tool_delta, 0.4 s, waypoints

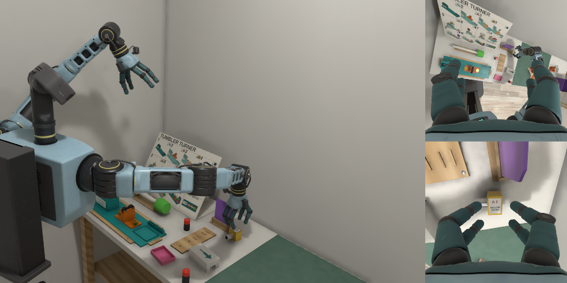R 156 835 1321, 5 100 4, 79 -7 61, 46, tips 19 -31 131, 19 31 131, -19 31 131, -19 -31 131. L -254 330 1436, 47 87 16, 81 -36 -47, 112, tips 19 66 131, 19 -66 131, -19 -66 131, -19 66 131. Base. Camera 1697, 2 35 94, 100 -7 0

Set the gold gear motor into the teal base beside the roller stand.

R501498540499500501501t500500500i500500500m500500500r500500500 L500500500500500500500 B500500500
